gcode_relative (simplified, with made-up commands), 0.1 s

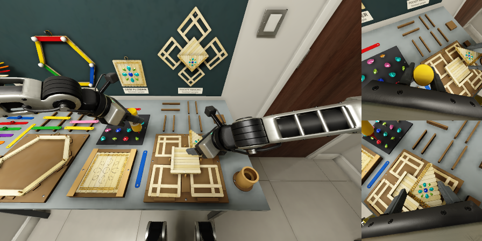R 370 -63 90, 41 41 -82, 70 -71 0, 80. L 439 162 160, 45 -45 -77, -70 -72 0, 36. Base. Head 0 46. Camera 121 0 470, 70 0 -72, 0 -100 0

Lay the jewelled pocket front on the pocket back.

T1 G91 G1 X-10.5 Y18.9 Z1.2 A0.0 B0.0 C0.0 S69.9
T2 G91 G1 X0.0 Y0.0 Z0.0 A0.0 B0.0 C0.0 S31.3
